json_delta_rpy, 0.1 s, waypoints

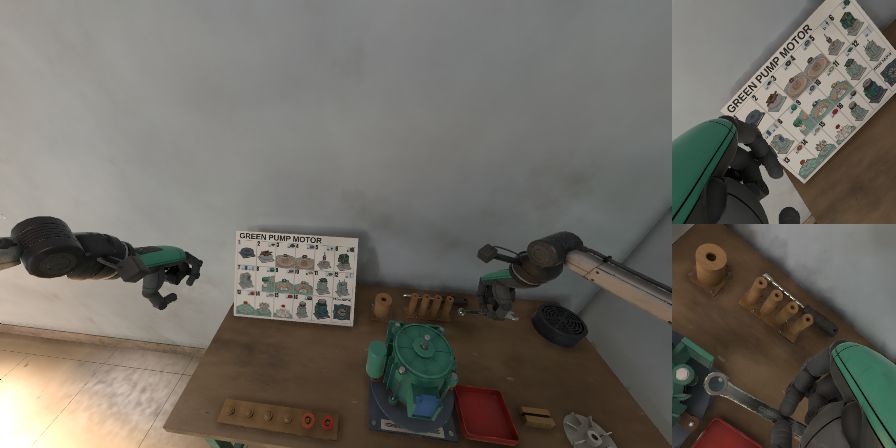R 481 -291 267, -39 6 -92, 92 5 -39, 0, tips 18 35 106, 19 54 107, 7 45 62, -11 41 101, -22 42 51. L 386 358 368, 1 -1 -100, -98 21 -1, 15, tips 17 -26 106, 18 -68 108, 6 -44 74, -10 -40 66, -21 -39 59. Base. Camera 87 21 756, 83 9 -55, 11 -99 1

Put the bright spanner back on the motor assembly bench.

{"right": {"position": {"x": 0.7, "y": -7.7, "z": -3.3}, "rotation": {"roll": 0.5, "pitch": 0.1, "yaw": 0.0}, "grip": 0.01, "thumb": {"thumb_x": 0.2, "thumb_y": 4.7, "thumb_z": -2.4}, "index": {"index_x": 1.1, "index_y": -3.5, "index_z": -1.0}, "middle": {"middle_x": 0.2, "middle_y": 0.1, "middle_z": 0.0}, "ring": {"ring_x": 0.0, "ring_y": 0.5, "ring_z": 0.3}, "little": {"little_x": 0.5, "little_y": -1.3, "little_z": 1.3}}, "left": {"position": {"x": 2.0, "y": -8.0, "z": 2.8}, "rotation": {"roll": 0.5, "pitch": 0.1, "yaw": -0.5}, "thumb": {"thumb_x": 0.0, "thumb_y": 0.4, "thumb_z": 0.8}, "index": {"index_x": 0.0, "index_y": -0.1, "index_z": 0.0}, "middle": {"middle_x": -0.4, "middle_y": 0.0, "middle_z": -0.1}, "ring": {"ring_x": 0.0, "ring_y": 0.1, "ring_z": -0.4}, "little": {"little_x": 0.2, "little_y": 0.0, "little_z": 0.1}}, "base": {"forward": 19.4, "left": -71.9, "turn_left": 0.0}}
